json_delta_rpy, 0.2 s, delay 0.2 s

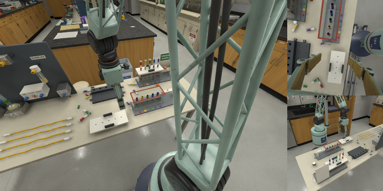R 513 71 197, 1 -4 -100, -99 17 -1, 122. Base. Camera 50 170 682, 61 -35 -71, -50 -87 0

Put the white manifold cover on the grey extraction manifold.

{"arm": {"position": {"x": -0.6, "y": 37.0, "z": -31.3}}}
